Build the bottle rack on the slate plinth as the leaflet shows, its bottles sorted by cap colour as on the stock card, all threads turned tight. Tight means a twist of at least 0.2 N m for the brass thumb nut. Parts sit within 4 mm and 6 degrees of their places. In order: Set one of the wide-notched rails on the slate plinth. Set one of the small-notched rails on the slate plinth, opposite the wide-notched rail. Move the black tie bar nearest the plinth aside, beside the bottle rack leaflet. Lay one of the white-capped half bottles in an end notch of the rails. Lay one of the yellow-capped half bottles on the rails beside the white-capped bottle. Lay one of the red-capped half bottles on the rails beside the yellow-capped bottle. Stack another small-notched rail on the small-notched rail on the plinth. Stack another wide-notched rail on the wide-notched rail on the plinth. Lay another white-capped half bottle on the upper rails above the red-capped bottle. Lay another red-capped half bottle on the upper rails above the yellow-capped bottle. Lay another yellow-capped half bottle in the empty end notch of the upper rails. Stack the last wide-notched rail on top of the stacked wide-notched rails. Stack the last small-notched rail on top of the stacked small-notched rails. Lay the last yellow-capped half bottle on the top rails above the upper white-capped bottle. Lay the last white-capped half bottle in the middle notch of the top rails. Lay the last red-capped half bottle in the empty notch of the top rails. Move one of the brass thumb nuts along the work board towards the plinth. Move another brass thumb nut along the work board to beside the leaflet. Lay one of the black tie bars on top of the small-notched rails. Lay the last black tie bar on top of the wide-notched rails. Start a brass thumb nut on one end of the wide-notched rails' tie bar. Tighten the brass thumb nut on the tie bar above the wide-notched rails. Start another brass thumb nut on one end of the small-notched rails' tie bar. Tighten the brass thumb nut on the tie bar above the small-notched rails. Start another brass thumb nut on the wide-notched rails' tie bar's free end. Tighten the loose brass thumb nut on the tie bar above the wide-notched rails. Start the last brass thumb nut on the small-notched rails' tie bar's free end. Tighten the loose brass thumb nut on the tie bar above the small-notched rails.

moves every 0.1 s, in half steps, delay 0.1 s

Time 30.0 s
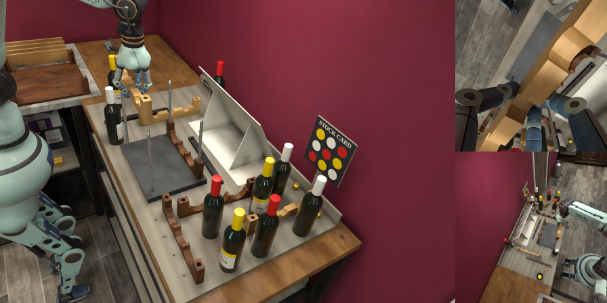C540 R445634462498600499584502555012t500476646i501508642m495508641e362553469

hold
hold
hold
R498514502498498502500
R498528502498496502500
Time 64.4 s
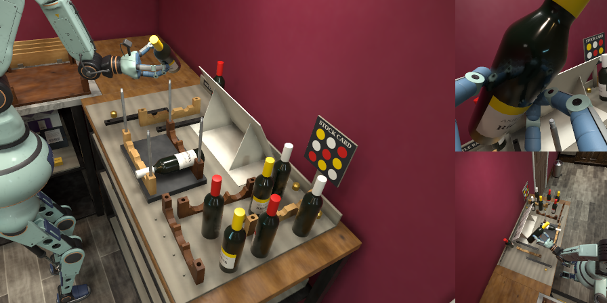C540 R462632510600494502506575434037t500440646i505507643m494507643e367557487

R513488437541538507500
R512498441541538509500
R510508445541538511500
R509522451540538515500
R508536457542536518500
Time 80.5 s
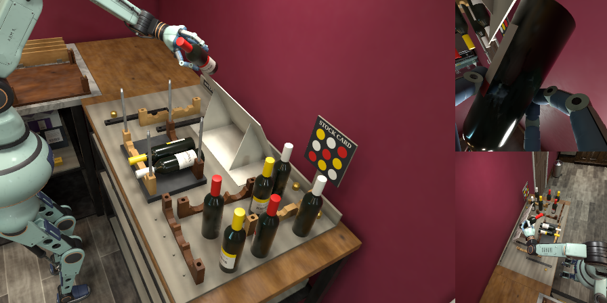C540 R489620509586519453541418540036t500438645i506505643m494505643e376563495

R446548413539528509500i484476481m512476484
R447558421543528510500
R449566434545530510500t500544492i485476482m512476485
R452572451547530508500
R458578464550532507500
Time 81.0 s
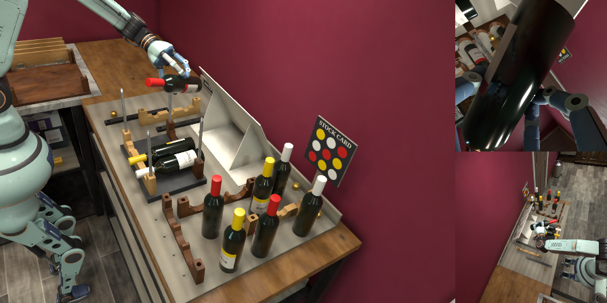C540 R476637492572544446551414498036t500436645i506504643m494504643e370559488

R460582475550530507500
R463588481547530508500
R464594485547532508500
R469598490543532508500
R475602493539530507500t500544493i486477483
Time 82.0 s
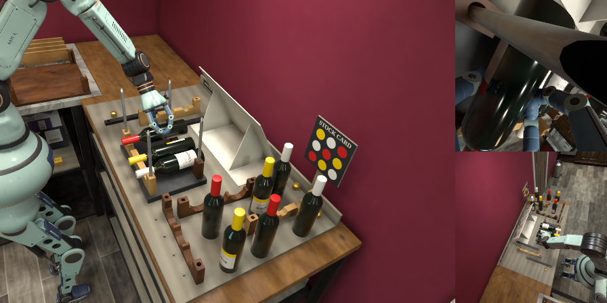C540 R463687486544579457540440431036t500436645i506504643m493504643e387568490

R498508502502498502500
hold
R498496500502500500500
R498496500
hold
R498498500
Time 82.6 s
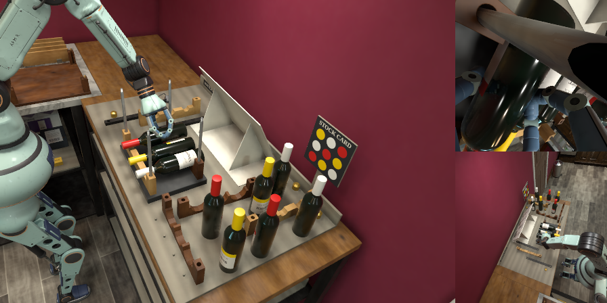C540 R463688486544579458541441431036t500436645i505504643m493504643e387569491

R500508500500502502500
R500516498499504504500
R500516500
R500510500
R498508500
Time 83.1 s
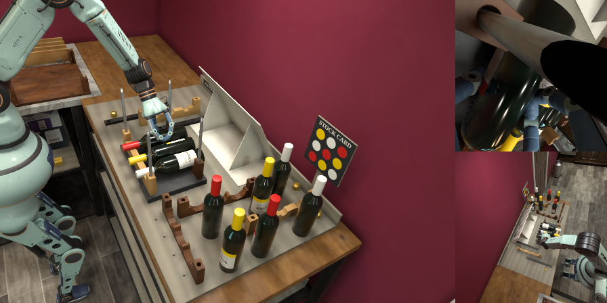C540 R463692486542580457541441431036t500436645i505504643m493504643e390571492

R498506500
Ri487477483
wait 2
R498502500t500523499i492489492m508489493
Rt500499500i499500500m501500500
R498500502t500498500i502501500m498501500
R498498502t500496500i503501500m496501500
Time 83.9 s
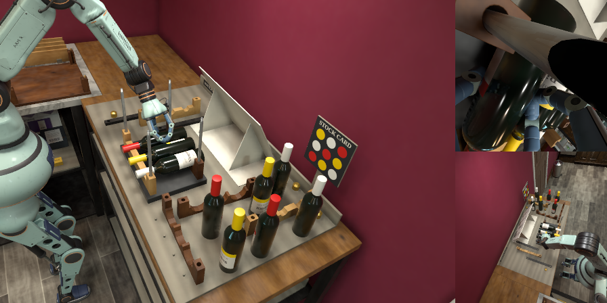C540 R463693486542580457541441430039t500435645i507506644m493506644e390572492

R497496504t500493500i516507501m483507501
R497494506t500482500i543522501m457522501
R493488507t500487502i552529501m447529500
R490480510t500495502i536521500m464521500
R485470516t500498500i517510499m484510499
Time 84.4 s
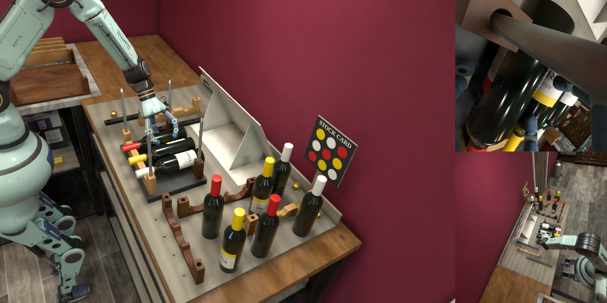C540 R461691487542580457541441430118t500418646i551529647m448529647e388570492

R480462519t500499500i504502500m497502500
R478460520t500504500
R480464519t500508500
R490478512t500510500
Rt500509500
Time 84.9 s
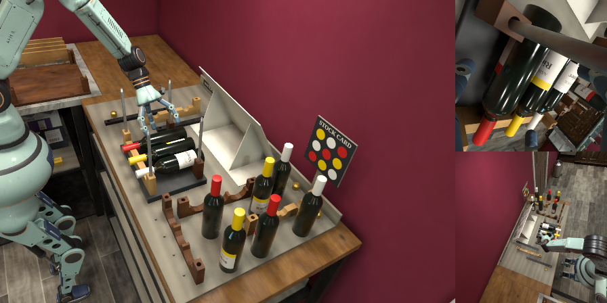C540 R456681492542580457541441430125t500426647i559534647m440534646e381565491

hold
hold
R505470493504492489500t500504500i495497500m506496500
R512440488510484475500t500510500i490494500m511493500
R514414490516476468500t500510500i490494500m511494500
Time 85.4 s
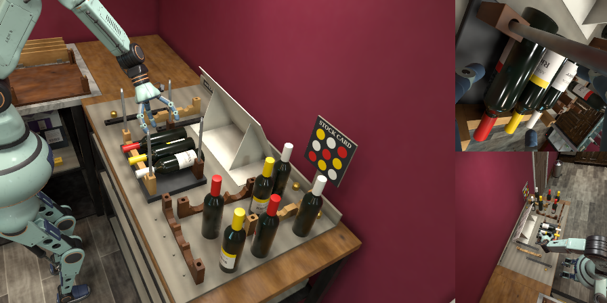C540 R458677491549578461540440431115t500433647i557532647m444532646e375561487

R513404498516468468500t500508500i490494500m511494500
R506398511518462469500t500505500i490494500m511494501
R495402526517460473500t500505500i490494500m510494501
R490408543518462481500t500507500i496498500m505498500
R494414556517464485500t500508500i496498500m504498500
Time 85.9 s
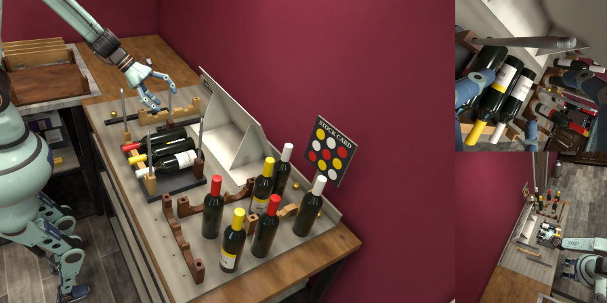C540 R459649497576564497547441435081t500447647i541523647m461523647e351550474

R504422570518468489500t500509500i497498500
R511432577521474494500t500502500i493496499m507496499
R519440585524476500500t500513498i479488495m520489495
R523450589528478505500t500505499i495497499m504497499
R524472596532482516500t500501500i506504501m493504501
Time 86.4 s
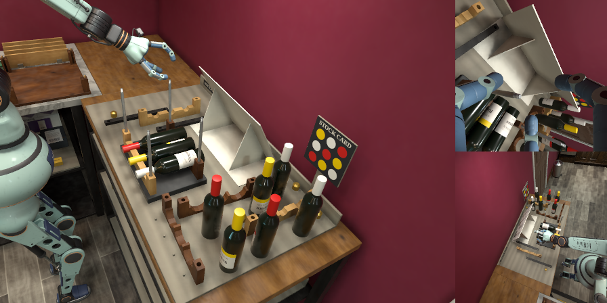C540 R462632516577559525559450437053t500459646i527516644m473516645e346550472

R520500593534486528500
R514528582529492540500m493504501
R508550568524496547500
R502566555518498550500
R500578545509500552500
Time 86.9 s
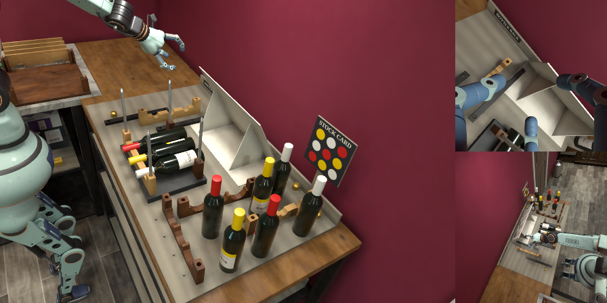C540 R464639538553571547574489434069t500457646i537522646m463521646e363554479

R498584536497504552500
R497588528487510550500
R498588520478514545500
R499590516470518541500
R500590510463520534500
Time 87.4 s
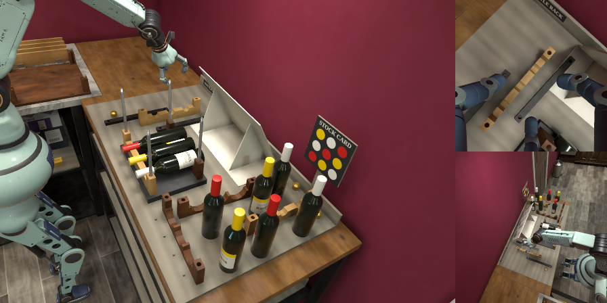C540 R463662546519592536566515427070t500457646i537522646m463521646e383566491

R501592506459520527500
R499592504462518522500
R495592503467516516500
R496580501478510508500
R496560501491504503500
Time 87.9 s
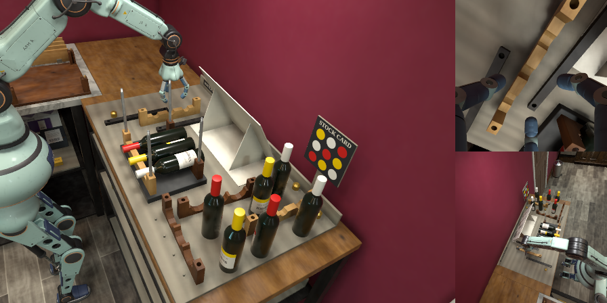C540 R462688546501600501551501414070t500457646i537522646m463521646e397584505

R498532500
hold
hold
hold
R500518502t500505500i496498500m504498500
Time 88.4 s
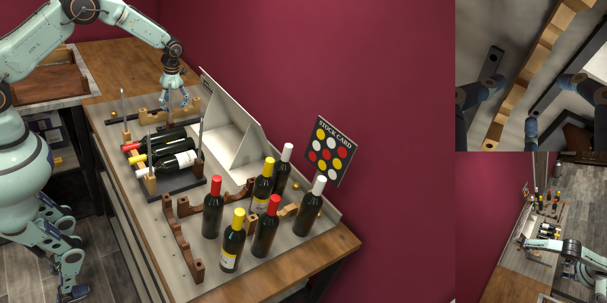C540 R461693546500600500550499414070t500457646i537522646m463521646e398586506

R500536502
R500544502502498500500t500505500i496497500m504497500
R500542502t500505500i496497500m504497500
R500542500t500505500i496498500m504497500
R500538500t500505500i496498500m504498500
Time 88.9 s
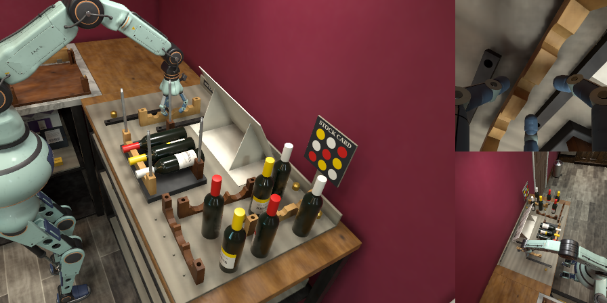C540 R461703547500600500551500414057t500464646i532518646m468518647e401591508

R500530500t500505500i496498500m504498500
R500520500t500505500i496498500m504498500
R500510500t500505500i496498500m504498500
Rt500505500i496498500m504498500
Rt500505500i496498500m504498500
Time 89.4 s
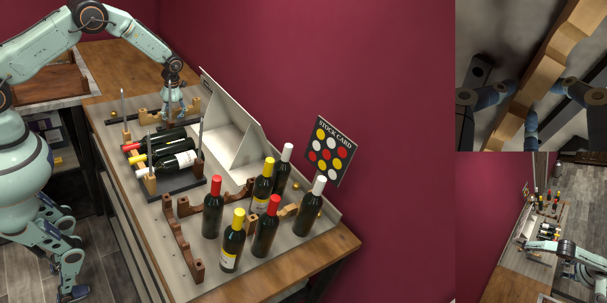C540 R461709547500600501551500414043t500472646i526516646m474515646e403594509

Rt500502500i496498500m504498500
R500500500t500499500i496498500m504498500
Ri496497500m504498500
Ri496497500m504498500
Ri496497500m504497500
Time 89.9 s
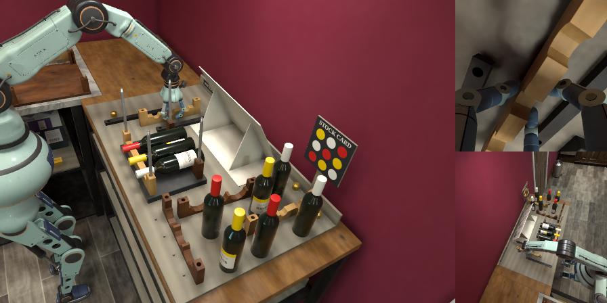C540 R461709547500600501551500414033t500473647i520512647m480512647e403594509

Ri496497500m504497500
Ri496497500m504497500
Ri496497500m505497500
Ri495497500m501500500
Ri495497500
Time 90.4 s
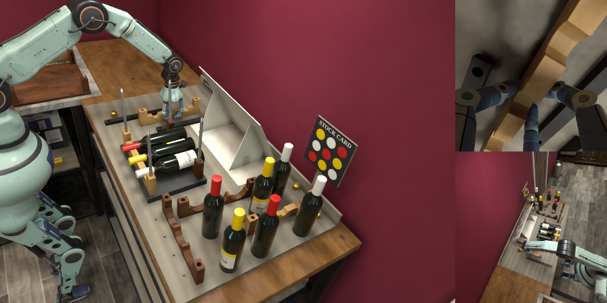C540 R461709547500600501551500414026t500473647i516509647m485509647e403594509

Ri495497500
Ri494496499m499500500
Ri496497499
Rt500514495i484490490m516490491
Rt500526488i472482477m530483479
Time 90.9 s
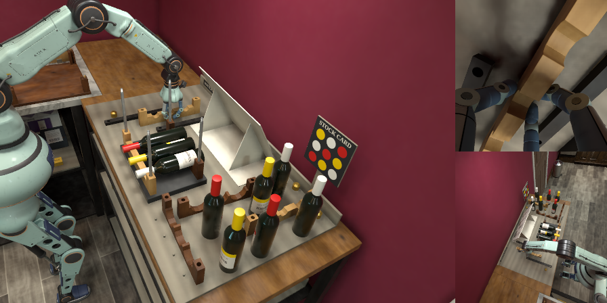C540 R461709547500600501551500414023t500472647i510507647m485509647e403594509

Rt500534480i467478465m534480469
Ri472479470m529481472
Rt500534480i472479469
Rt500533481
R500494500
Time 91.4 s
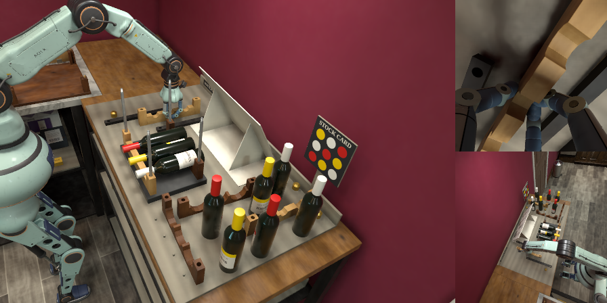C540 R461709547500600500551500414011t500475646i502507643m495507642e403594509

R500474500
R498448498
R493424484496492501500i472478469
R486412467493482503500
R480412452493468503500
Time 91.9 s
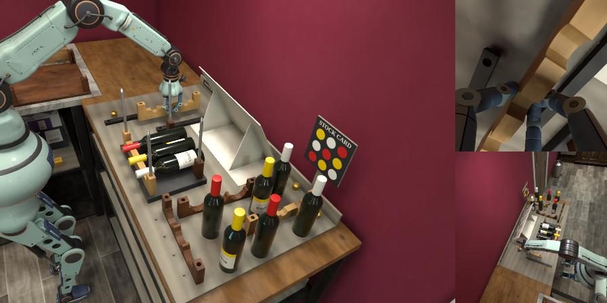C540 R460695543500600498556499417011t500475646i502507643m495507642e398585505

R476414441493454505500
R476420439495448505500
R478424439497446504500
R479428437499444504500
R477430433501444504500
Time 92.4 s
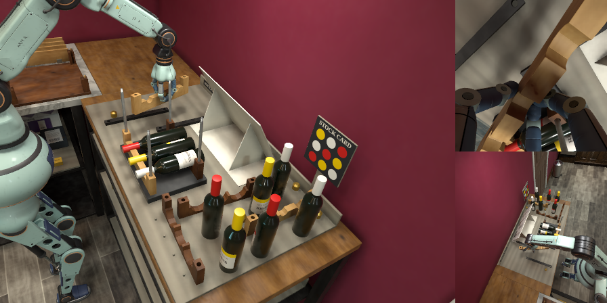C540 R454675529499600495585498447011t500475646i502507643m495507642e387570494

R478430429503446505500
R481432424503446505500
R484432416504446503500
R489434413506448503500
R491436411506450503500
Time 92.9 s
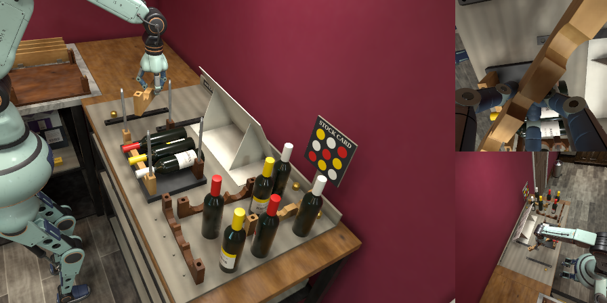C540 R450657508499600497600501496011t500475646i502507643m495507642e374559481

R492438409504450501500
R494440410504454499500
R494442408502458500500
R494444406500462500500
R492448405500466500500
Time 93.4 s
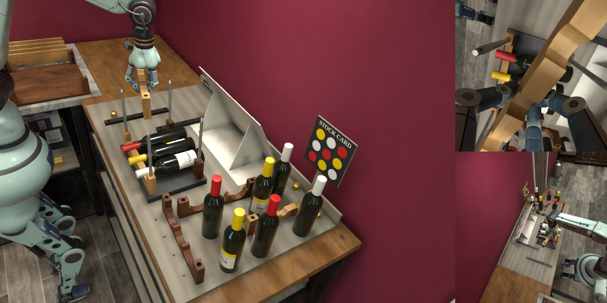C540 R448641484499600501593501538011t500475646i502507643m495507642e365554472

R490452407498474500500
R491462413496484501500
R494488440496492501500
R498512467496498501500
R498514487
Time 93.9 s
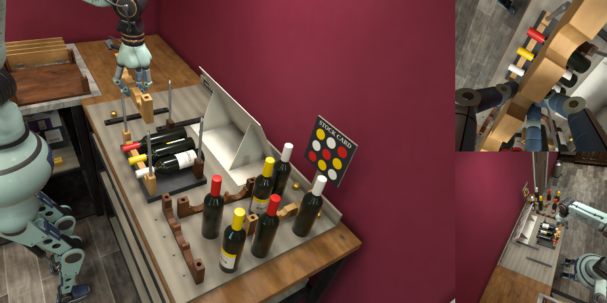C540 R446633463498600500585502553011t500475646i502507643m495507642e362553468

R498504498
hold
hold
R502514500498500500500
R502528500496498499500
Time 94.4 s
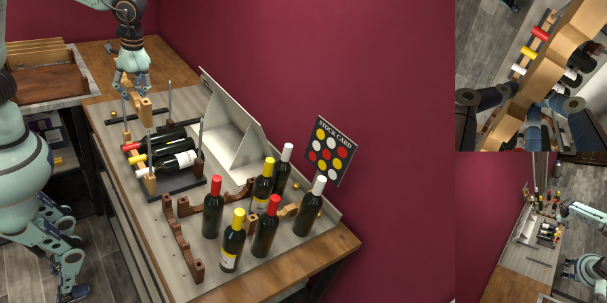C540 R446634462498600498585502553011t500475646i502507643m495507642e362553469

R500526502
R500516500
R498510500
R500510500
R500512500
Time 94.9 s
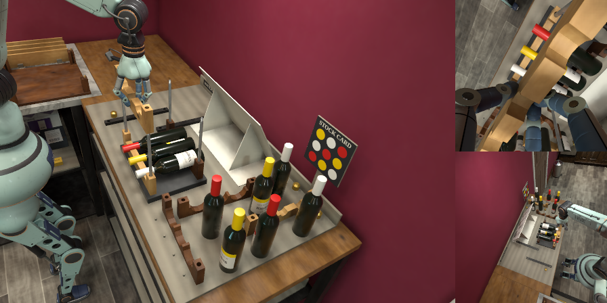C540 R446640462499600497584503553011t500475646i502507643m495507642e363553469

R500516500
R500532500
R500550500
R500572500
R500590500
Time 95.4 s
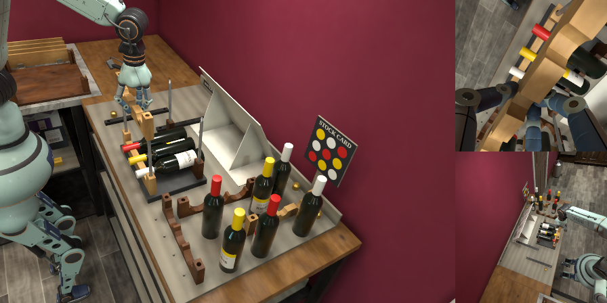C540 R446649462498600497584503553011t500475646i502507643m495507642e367554469

R500602500
R500602500
R500596500
R498588502
R498566502
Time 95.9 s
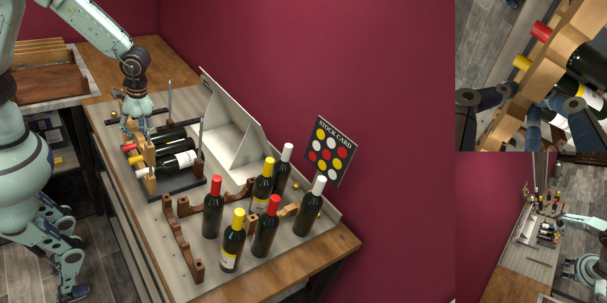C540 R446676462498600497584503554011t500475646i502507643m495507642e380560468

R500544500
R500520500
R500506500
hold
hold
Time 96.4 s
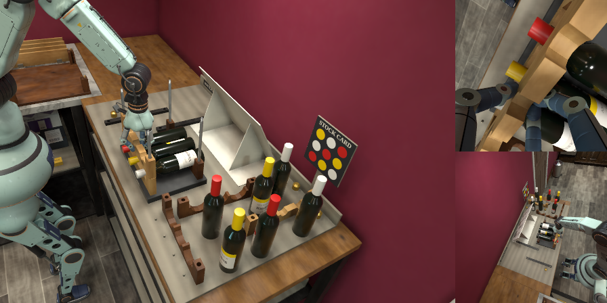C540 R446684462499600497584503554011t500475646i502507643m495507642e383562468

Rt500518493i484487487m515489489
R500498500t500501500i499500500m501500500
Rt500498500i502501500m498501500
R500496500t500496500i504502500m497502500
R500494500t500490500i515506501m486507502
R500490500t500476500i529513502m474512503
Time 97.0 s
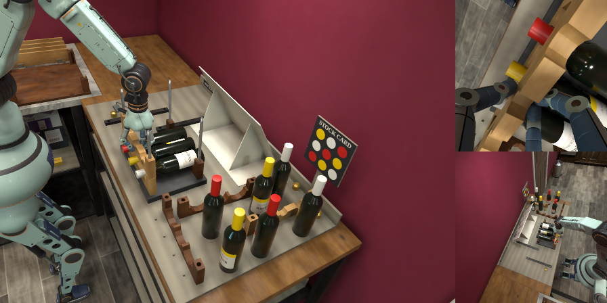C540 R446684462498600497584503554019t500471646i506509644m492509643e382562468

R500476500t500483500i527512502m475511503
R502458498t500494500i519508501m483507502
R508438491498502500500t500504500i509503500m491503501
R516430478498502498500
R533434453497502495500i502500500m498501500
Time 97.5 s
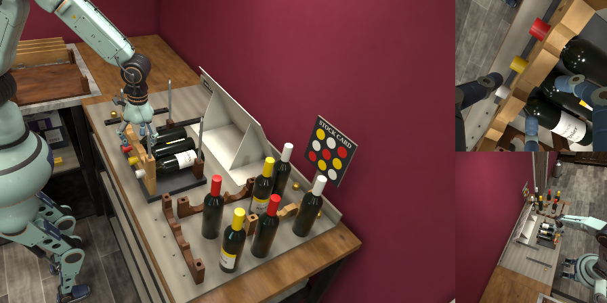C540 R447673461499600496585503553069t500456647i535521646m465521647e376558468

R549448430497502495500
R552458414496504497500
R547468407496506499500
R545476404498508500500
R548486403500508498500
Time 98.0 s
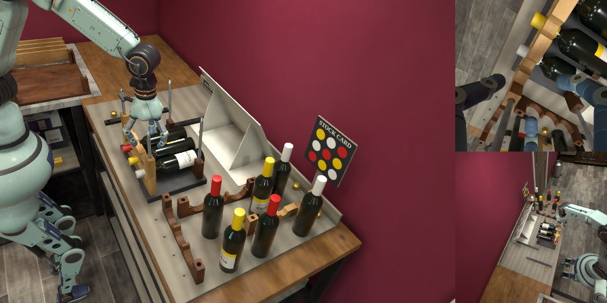C540 R459660440501600494587502549069t500457647i537521646m463521647e382562460

R553498406499506496500
R559508409497502493500
R555520410495500495500
R549534409490498498500
R546550415488498498500
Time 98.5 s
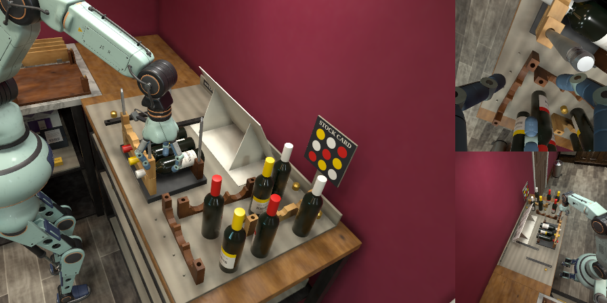C540 R474662414504600492588501547069t500457647i537521646m463521647e396573448

R546560423489500496500
R547568429487500494500
R548574435487502494500
R545576441487502492500
R542576448490500490500
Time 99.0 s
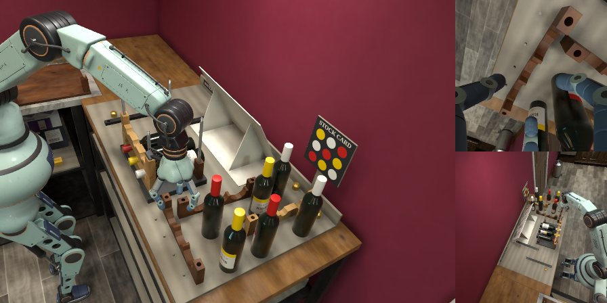C540 R486679394506598482589503546069t500457647i537521646m463521647e408591438

R529568464493500493500
R516556478497500495500
R508532491
R502510498498500498500
hold
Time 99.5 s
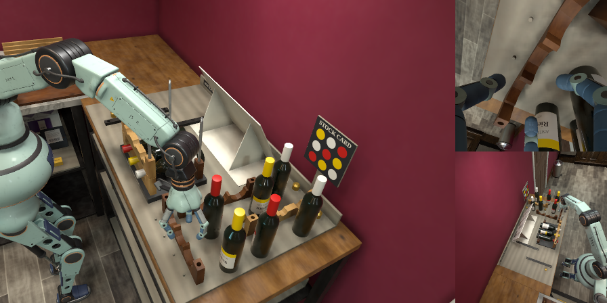C540 R492693387511597478589501546069t500457647i537521646m463521647e412599435

R500500502
R502504500t500505500i496498500m504497500
R503518496
R505534495t500505500i496498500m505497500
R505544493t500505500i496497500m505497500
